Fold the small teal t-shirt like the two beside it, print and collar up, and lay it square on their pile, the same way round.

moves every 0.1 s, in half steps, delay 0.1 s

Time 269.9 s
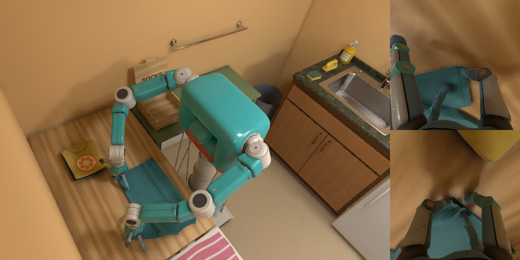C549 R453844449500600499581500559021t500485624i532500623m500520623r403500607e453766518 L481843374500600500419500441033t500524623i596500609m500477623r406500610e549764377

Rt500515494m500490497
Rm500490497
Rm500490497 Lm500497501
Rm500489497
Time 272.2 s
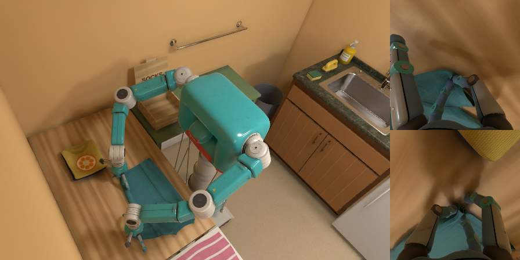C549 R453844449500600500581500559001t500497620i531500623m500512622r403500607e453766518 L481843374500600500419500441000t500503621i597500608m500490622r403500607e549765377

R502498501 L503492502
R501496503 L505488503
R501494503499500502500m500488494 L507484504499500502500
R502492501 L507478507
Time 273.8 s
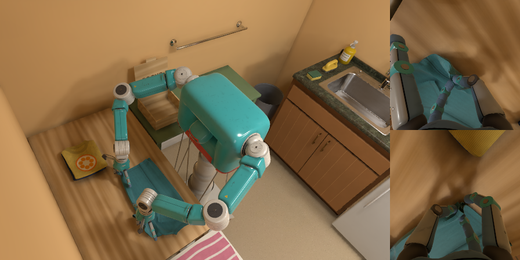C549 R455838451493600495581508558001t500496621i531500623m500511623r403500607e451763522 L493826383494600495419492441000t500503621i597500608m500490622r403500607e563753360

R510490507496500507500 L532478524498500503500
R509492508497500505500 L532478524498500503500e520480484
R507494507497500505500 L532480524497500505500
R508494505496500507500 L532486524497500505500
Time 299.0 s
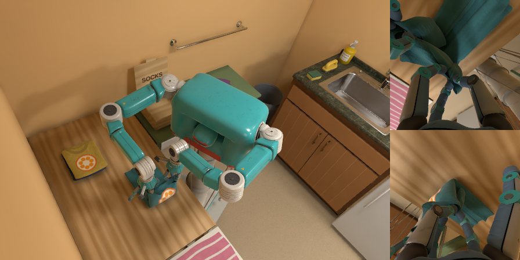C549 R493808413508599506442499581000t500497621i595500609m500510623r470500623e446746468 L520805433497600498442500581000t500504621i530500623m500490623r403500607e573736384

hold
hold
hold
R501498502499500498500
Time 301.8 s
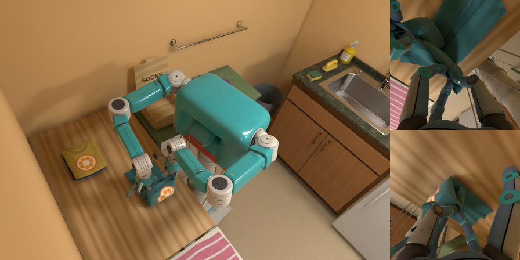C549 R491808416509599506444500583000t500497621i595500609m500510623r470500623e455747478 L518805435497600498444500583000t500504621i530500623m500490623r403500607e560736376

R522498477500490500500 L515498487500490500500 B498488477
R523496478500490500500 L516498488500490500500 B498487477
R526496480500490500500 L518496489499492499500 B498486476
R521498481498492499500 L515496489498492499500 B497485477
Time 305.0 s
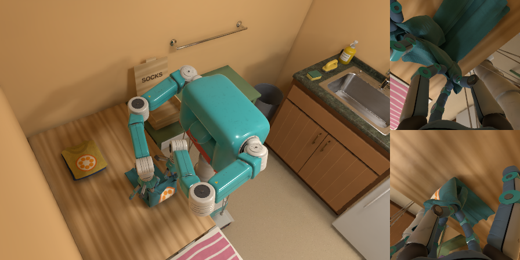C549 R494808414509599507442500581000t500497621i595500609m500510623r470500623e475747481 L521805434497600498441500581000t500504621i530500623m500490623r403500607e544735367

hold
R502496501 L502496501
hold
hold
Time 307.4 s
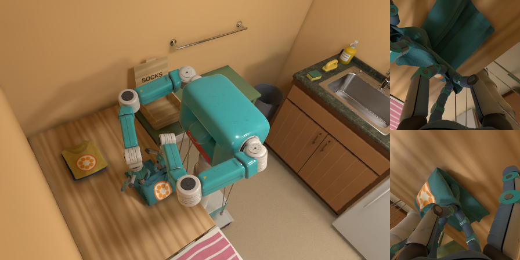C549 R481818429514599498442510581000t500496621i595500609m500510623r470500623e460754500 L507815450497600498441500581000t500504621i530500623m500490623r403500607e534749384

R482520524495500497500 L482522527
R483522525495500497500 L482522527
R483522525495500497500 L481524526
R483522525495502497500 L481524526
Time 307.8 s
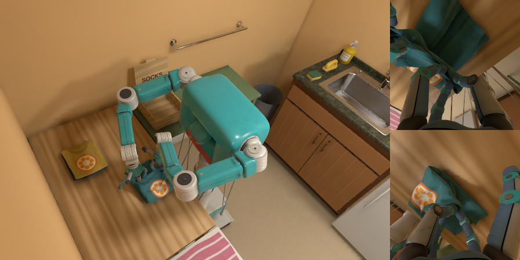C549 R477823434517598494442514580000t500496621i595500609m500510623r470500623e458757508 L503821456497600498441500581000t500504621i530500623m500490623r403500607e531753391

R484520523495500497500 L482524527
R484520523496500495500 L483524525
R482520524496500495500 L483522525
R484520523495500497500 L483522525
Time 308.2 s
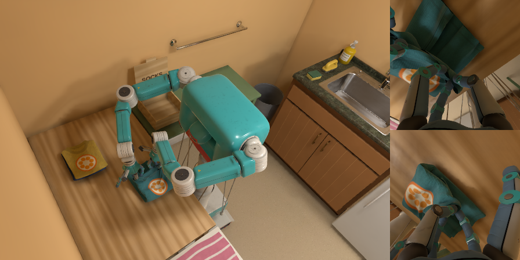C549 R473828439520598491443519580000t500496621i595500609m500510623r470500623e456760515 L499827462497600498441500581000t500504621i530500623m500490623r403500607e529757398

R484518523495500497500 L483522525
R485518522495500497500 L484522523
R485518522495502497500 L484522523
R488516521495502497500 L488520521
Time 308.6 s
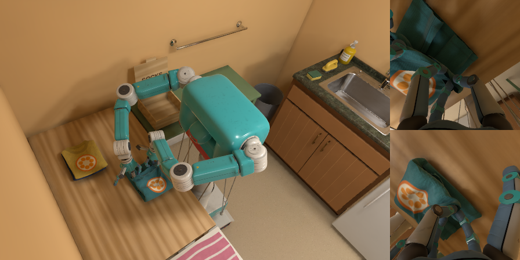C549 R470833444522597487444524579000t500496621i595500609m500510623r470500623e455763521 L495832467497600498442500581000t500504621i530500623m500490623r403500607e528760406

R487514518497500498500 L489516519
R491512516497500498500 L491512516
R493508512 L493510512
R494506510498500499500 L494508510e504516514
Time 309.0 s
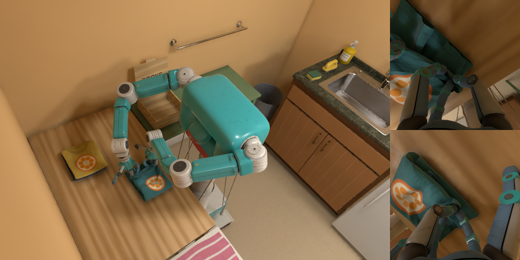C549 R467836448524596484445527579000t500496621i595500609m500510623r470500623e455765526 L493836470497600498441500581000t500504621i530500623m500490623r403500607e528762410

R496504507 L498506508e506520510
L498502503e504512505
hold
L502498501
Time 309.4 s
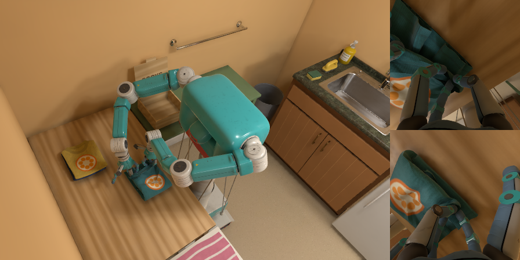C549 R467837448524596484445527579000t500496621i595500609m500510623r470500623e455765526 L492837471497600498441500581000t500504621i530500623m500490623r403500607e529765412

hold
hold
hold
hold
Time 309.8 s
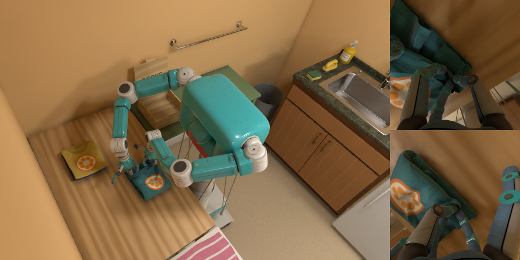C549 R467837448524596484445527579000t500496621i595500609m500510623r470500623e455765526 L492837471497600498441500581000t500504621i530500623m500490623r403500607e529765412

hold
hold
R498498503
R497498505502500501500 L501498503
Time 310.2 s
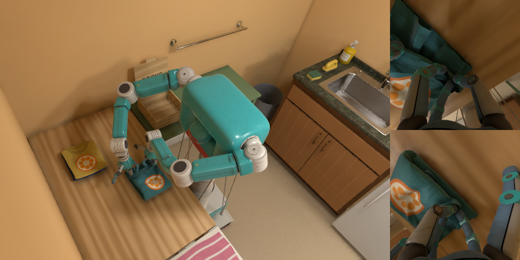C549 R467837448524596484445527579000t500496621i595500609m500510623r470500623e455765527 L492837471497600498441500581000t500504621i530500623m500490623r403500607e529765412

R496498507
R496498507503500502500
R497498505
hold
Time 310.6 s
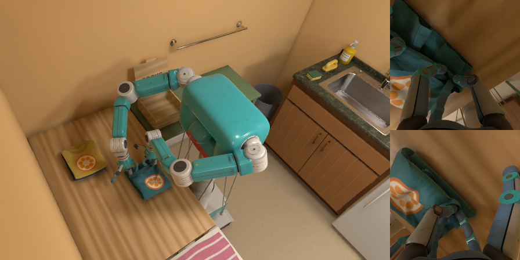C549 R466837450523596486445525579000t500496621i595500609m500510623r470500623e455765527 L492837471497600498441500581000t500504621i530500623m500490623r403500607e529765412

hold
hold
hold
hold
Rt500492501m500504499
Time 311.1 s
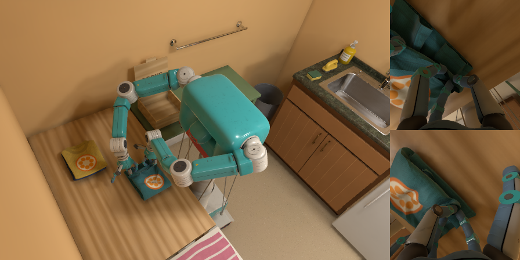C549 R466837450523596486444525579000t500496621i595500609m500510623r470500623e455765527 L492837471497600498441500581000t500504621i530500623m500490623r403500607e529765412

Rt500491499m500507500
Rt500489500m500507500
Rt500486501m500509501
Rt500483503m500509501
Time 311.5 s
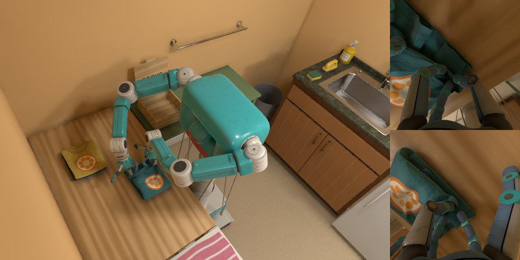C549 R466837450523596486444525579018t500485621i595500609m500516622r470500623e455765527 L492837471497600498441500581000t500504621i530500623m500490623r403500607e529765412

Rt500481503
Rt500481502
Rt500482500
hold
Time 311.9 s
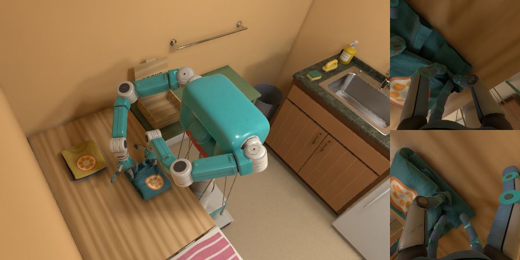C549 R466837450523596486444525579047t500462624i595500609m500523623r470500623e455765527 L492837471497600498441500581000t500504621i530500623m500490623r403500607e529765412

hold
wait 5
Lt500501500m500504497
Lt500510500m500493500
Lt500510500
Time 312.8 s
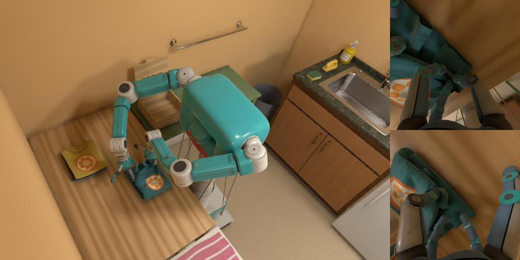C549 R466837450523596486444525579054t500456623i595500609m500523623r470500623e455765527 L492837471497600498441500581001t500505622i530500623m500491622r403500607e529765412

Lt500512501m500493500
Lt500514502m500492500
Lm500492500
Lm500490501
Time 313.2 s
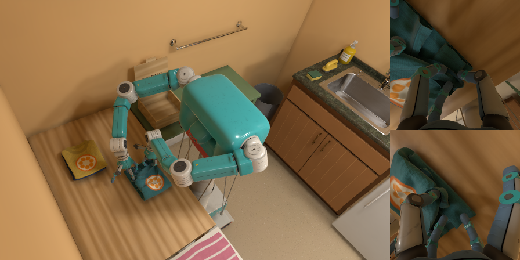C549 R466837450523596486444525579054t500456623i595500609m500523623r470500623e455765527 L492837471497600498441500581024t500521623i530500623m500483622r403500607e529765412

Lm500489501
Lm500489501
Lm500489501
Lm500488501
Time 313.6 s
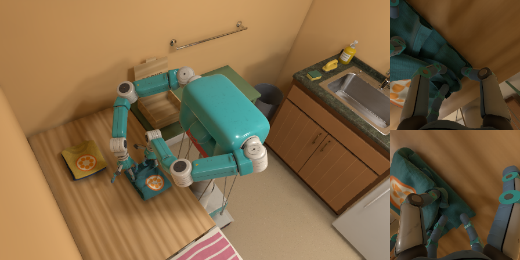C549 R466837450523596486444525579054t500456623i595500609m500523623r470500623e455765527 L492837471497600498441500581040t500525624i530500623m500471623r403500607e529765412

Lm500488500
Lm500490500
hold
hold
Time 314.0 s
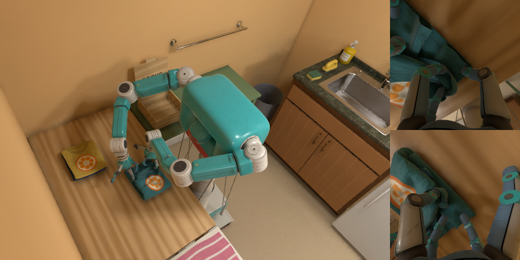C549 R466837450523596486444525579054t500456623i595500609m500523623r470500623e455765527 L492837471497600498441500581052t500525624i530500623m500459623r403500607e529765412

hold
hold
hold
R501498503501500503500 L499496502502500501500
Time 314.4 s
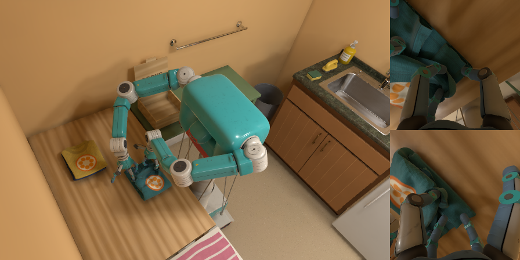C549 R466837450523596486444525579054t500456623i595500609m500523623r470500623e455765527 L492837471497600498441500581054t500525624i530500623m500457623r403500607e529765412

R500498504502500504500 L498496503503500502500
R496498507506500506500 L499498506504500505500
R493500508508498507500 L497498510505500507500
R493500508509498508500 L494496510507500508500
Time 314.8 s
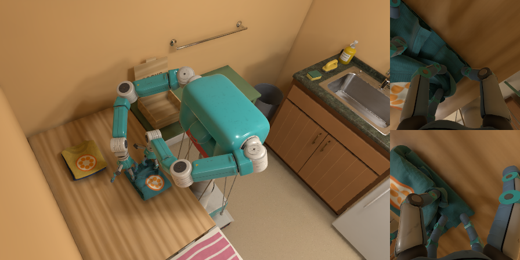C549 R465837451520597489444521580054t500455623i595500609m500523623r470500623e455764526 L491837472494600500442496581054t500525624i530500623m500457623r403500607e529765411

R494500510511500509500 L494496510508500509500
R493500512510500510500 L493496512508500509500
R493498512510500510500 L494496515508500509500
R493498512511500509500 L494496515508500509500
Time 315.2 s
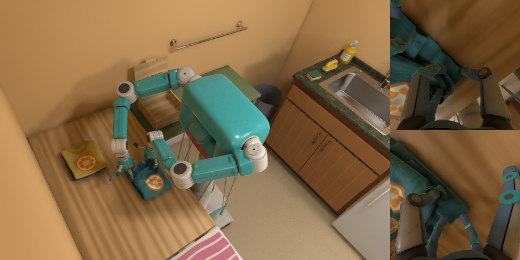C549 R462838453513599497442510581054t500455623i595500609m500523623r470500623e454762523 L489837475488599506442488581054t500525624i530500623m500457623r403500607e530766410

R493498512511498509500 L495496513509500508500
R493498512509498508500 L493496512508500507500
R493496512508500507500 L492496514508500507500
R492498514508500507500 L494496515508502509500
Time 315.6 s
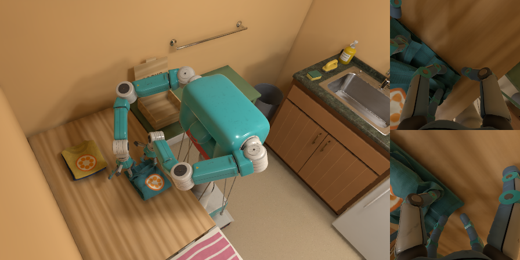C549 R461838456507600505441501581054t500455623i595500609m500523623r470500623e454761522 L487836478482598513443479580055t500525624i530500623m500457623r403500607e530767409

R492496514507500508500 L492496514508502509500
R493496512507500508500 L493496512508500507500
R493496512508500507500 L494496515508500507500
R492496514508500507500 L494496515509500508500
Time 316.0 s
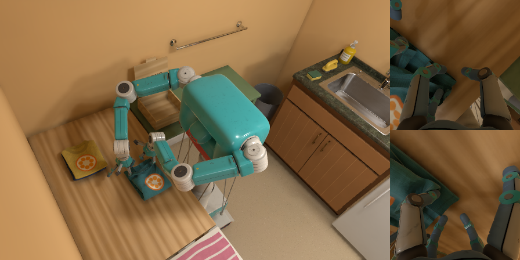C549 R458838459502599510441493581054t500455623i595500609m500523623r470500623e454759521 L485836481476595519445471578055t500525624i530500623m500456624r403500607e531768408

R492496514508500507500 L493496512509500508500
R492496514 L493494512508500507500
R492496514503500502500 L493494512508500507500
R492496514503498502500 L495496513508500507500
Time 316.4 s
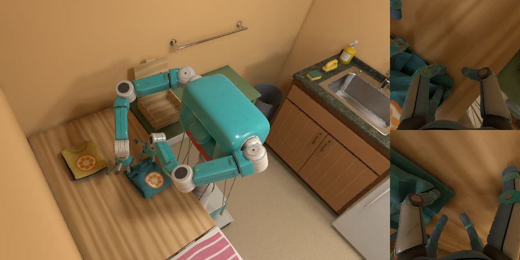C549 R456837462498599514442487580054t500455623i595500609m500523623r470500623e454758522 L484835484471593525447463576055t500525624i530500623m500456624r403500607e532770408

R494496510503498502500 L497496510506500506500
R495496509 L498496508
R496498507 L497496505503500502500
hold
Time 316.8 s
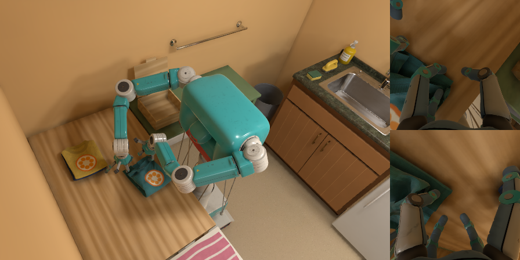C549 R455837464497599517441485580054t500455623i595500609m500523623r470500623e453758522 L482835486469591529448458575055t500525624i530500623m500456624r403500607e532771408

L502498501
hold
R502496501
hold
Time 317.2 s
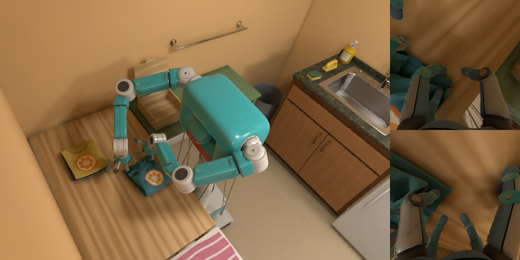C549 R454837464497599516441485580054t500455623i595500609m500523623r470500623e453758522 L482835486468590529448458574055t500525624i530500623m500456624r403500607e532771408

hold
hold
R502494501 L502494501
R500490500 L502490501
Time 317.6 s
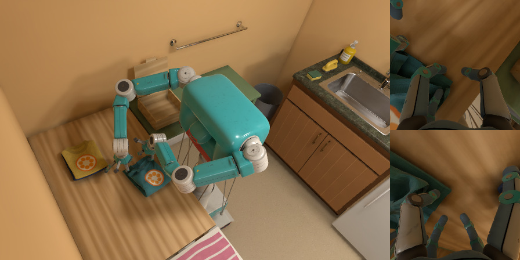C549 R455837464497599517441485579054t500455623i595500609m500523623r470500623e453757523 L482835486468590529448458574055t500525624i530500623m500456624r403500607e532771408

R499484502 L500484500
R499482502 L500482500
R499478502497500501500 L502478501
R498474503 L503476499
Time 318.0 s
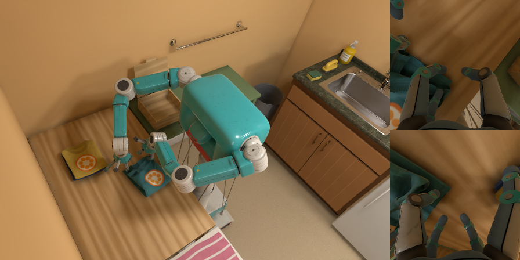C549 R454834464497599516441485579054t500455623i595500609m500523623r470500623e453756524 L482832486468590529448458574055t500525624i530500623m500456624r403500607e531769407

R498472503498500499500 L503472499
R500472504 L503472499
R498474503498500499500 L503476499
R498476503497500498500 L502480497498498499500
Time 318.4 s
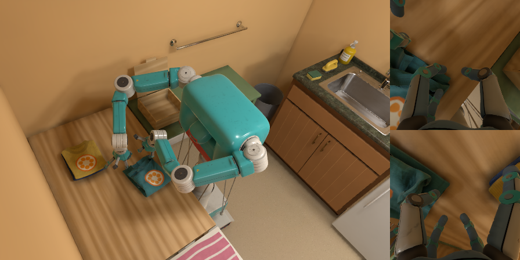C549 R454829465497599515441486580054t500455623i595500609m500523623r470500623e452752526 L483827486468590529448458574055t500525624i530500623m500456624r403500607e531766405

R501478503497500498500 L507482492498492495500
R501480503497502498500 L511484488499486490500
R501482503496500500500 L514486483497484489500
R502484505496500500500 L517488478496482491500
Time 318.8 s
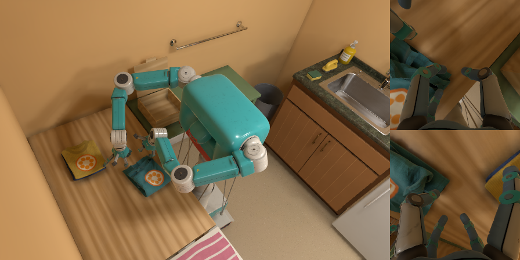C549 R453825465499599512442490580054t500455623i595500609m500523623r470500623e451750528 L484823483471592526441461571055t500525624i530500623m500456624r403500607e530765404

R502484505 L521488471496482491500
R502484504496500500500 L523488467497484489500
R502486504 L526490466499484490500
R503490506496500500500 L526494466497484489500
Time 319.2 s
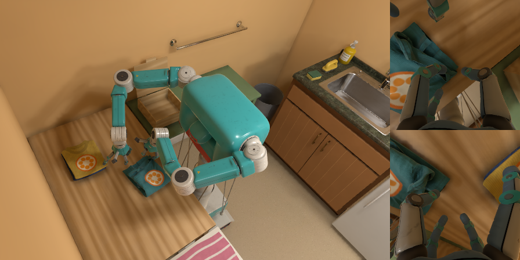C549 R453822466499600509441492581054t500455623i595500609m500523623r470500623e450749531 L489821477475595520430468563055t500525624i530500623m500456624r403500607e531764399

R504492505 L525494468497484489500
R502494505497500498500 L524494470497482489500
R502494504 L520496472498478492500
R504496505497500501500 L518498476499476493500
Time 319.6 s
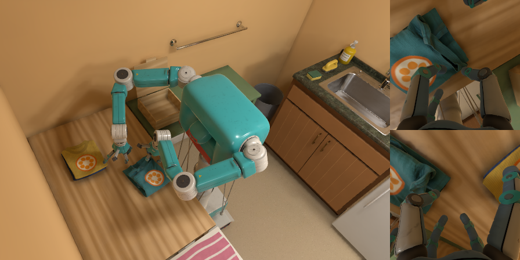C549 R454821467500600506441495581054t500455623i595500609m500523623r470500623e450748533 L494821469480597516419475553055t500525624i530500623m500456624r403500607e533764394

L518498476499476493500
R502498504 L519498474497474494500
R502498504498500499500 L518498476497474494500
R504498505 L518498476499474493500
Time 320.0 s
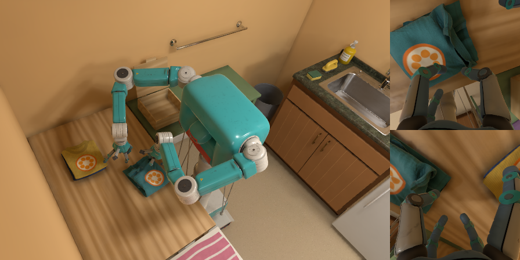C549 R454821468500600505441496581054t500455623i595500609m500523623r470500623e450748535 L498821463482598511409480537055t500525624i530500623m500456624r403500607e535765390

R504496505497500501500 L520498477499474493500
R505496503 L518498476498474495500
R505498503 L518498476498474495500
R504498505498500499500 L518498476499474493500
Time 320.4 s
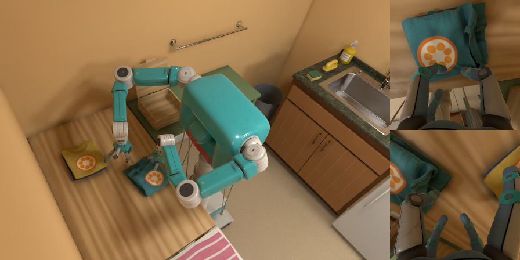C549 R455821468500600504441497581054t500455623i595500609m500523623r470500623e450748536 L502821458485599507403484518055t500525624i530500623m500456624r403500607e537766386

R504498505 L518500476499474493500
R505498503 L517500478499474493500
R505498503497500501500 L517500478498472492500
R505496503 L517500478497472494500
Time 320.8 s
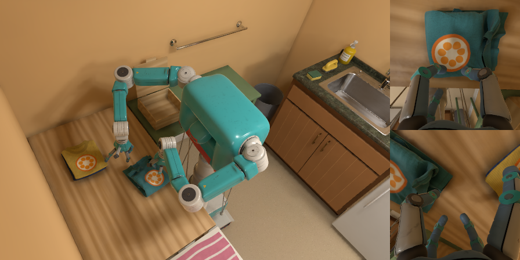C549 R456821469500600503441498581054t500455623i595500609m500523623r470500623e450748537 L505821452490599504401490498055t500525624i530500623m500456624r403500607e540768383

R504496505 L517500478498474495500
R505496503 L517500478499474493500
R507498504498500499500 L517502478499476493500
L515502481498476495500
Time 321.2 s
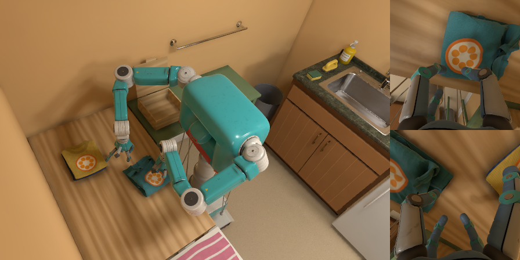C549 R457821469500600502441499581054t500455623i595500609m500523623r470500623e450748538 L509822447495600502403495477055t500525624i530500623m500456624r403500607e543769380

R505498503497500501500 L514500483498478495500
R506496501 L513500485498482495500
L510502487499486497500
R503496502 L508502491499488497500
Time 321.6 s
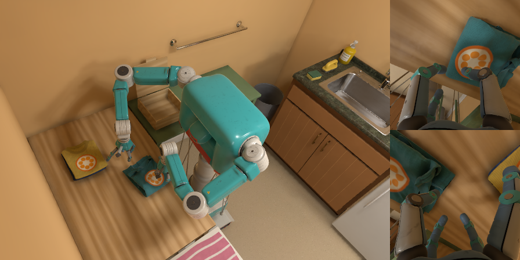C549 R458821470500600500441500581054t500455623i595500609m500523623r470500623e450749539 L512823443498600500407499463055t500525624i530500623m500456624r403500607e545771378

L507500492499490497500
L505498496499492497500
R502498501 L504498498
hold
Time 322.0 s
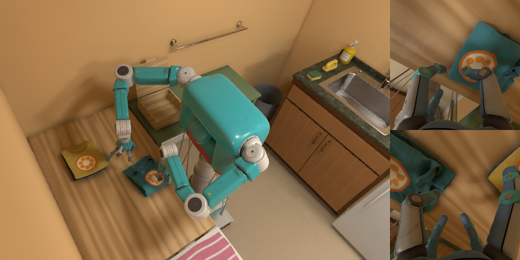C549 R458821470500600500441500581054t500455623i595500609m500523623r470500623e450748539 L513823442500600500410500456055t500525624i530500623m500456624r403500607e546771377

hold
hold
Lm500511500
hold
Lm500511501
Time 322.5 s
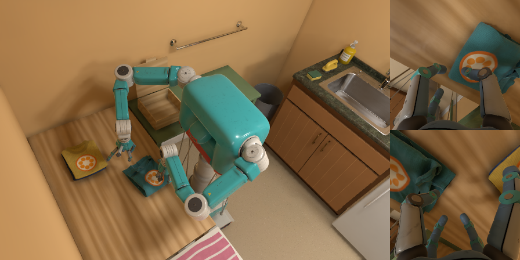C549 R458821470500600500441500581054t500455623i595500609m500523623r470500623e450748539 L513823441500600500410500456049t500525624i530500623m500463624r403500607e546771377

Lm500511500
Lm500511500
Lm500509499
Lm500505499
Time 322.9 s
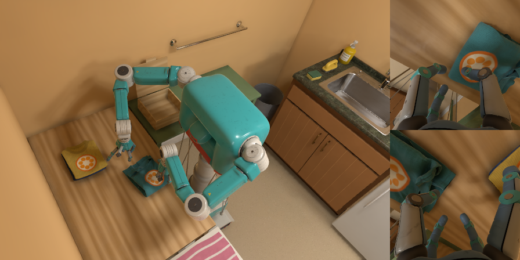C549 R458821470500600500441500581054t500455623i595500609m500523623r470500623e450748539 L513823442500600500410500456037t500525624i530500623m500475624r403500607e546771377

hold
hold
Rt500485500m500510501
Rm500512501
Rm500512501
